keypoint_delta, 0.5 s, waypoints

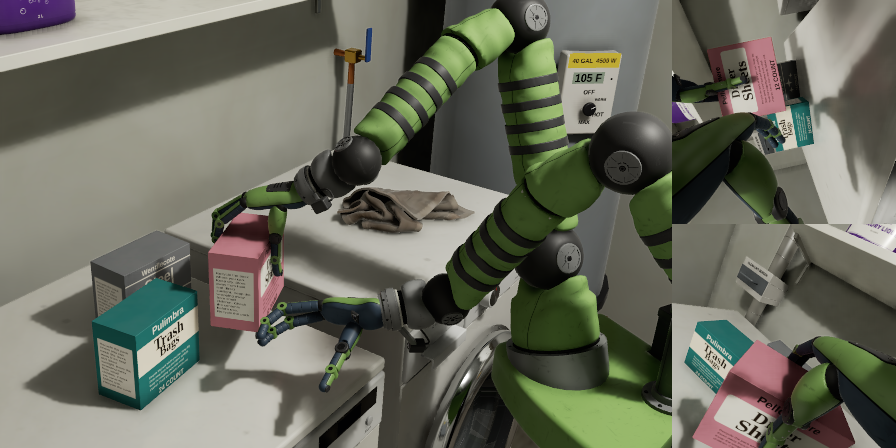R -116 672 1266, -29 96 6, -94 -29 19, 88, tips 15 -11 146, 23 92 144, 6 92 144. L -33 746 1076, -70 35 -62, 70 12 -71, 118, tips 15 27 141, 23 -110 144, 6 -110 144. Camera 1816, 2 43 90, 100 -4 0

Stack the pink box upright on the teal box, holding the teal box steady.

R468410429484496500519505516t501515503i499488499m500492499 L491500510m500500500
